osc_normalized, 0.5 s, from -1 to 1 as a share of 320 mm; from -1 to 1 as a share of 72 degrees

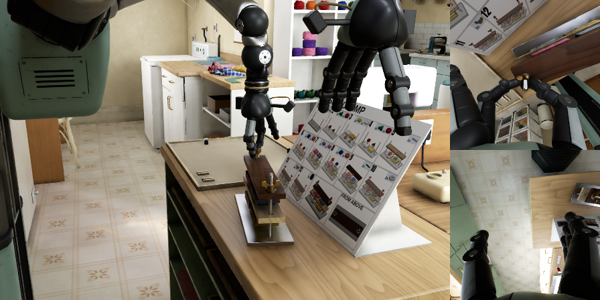R 456 -371 342, 0 0 -100, 0 100 0, 126, tips 0 -75 145, 23 74 147, 0 74 147, -23 74 147. L 494 131 144, 0 0 -100, -66 -75 0, 15, tips 0 18 143, 23 -103 129, 0 -15 144, -23 -102 129. Base. Camera 96 -875 461, 29 91 -28, 95 -30 0

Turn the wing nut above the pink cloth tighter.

[0.000, 0.000, 0.000, 0.000, 0.000, 0.000, -1.00, 0.000, 0.000, 0.000, 0.000, 0.000, 0.000, 0.000, 0.000, 0.000, 0.000, 0.000, 0.000, -0.002, -0.002, 0.023, 0.000, 0.000, 0.000, 0.69, 0.000, 0.025, 0.010, 0.000, 0.000, 0.000, 0.000, -0.027, 0.012, 0.000, 0.000, 0.000, 0.000, 0.000, 0.000]
